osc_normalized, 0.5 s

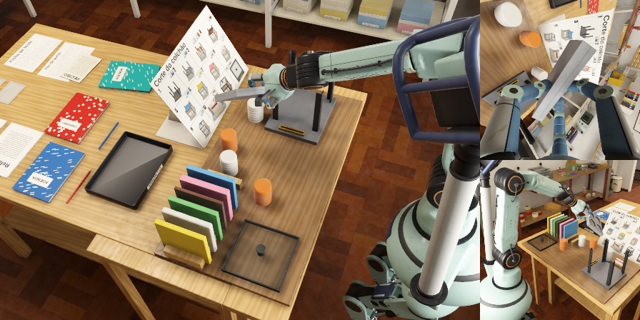R 530 60 327, 70 -12 -70, 56 -51 65, 27, tips 0 -24 146, 18 10 145, -18 9 145. Base. Camera -40 807 1257, 40 -44 -80, -79 -61 -6

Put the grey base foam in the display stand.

[-0.076, -0.500, 0.098, -0.230, -0.272, 0.339, 0.83, 0.000, 0.000, 0.000, 0.000, 0.000, 0.000, 0.000, 0.000, 0.000, 0.000, 0.000, 0.000]
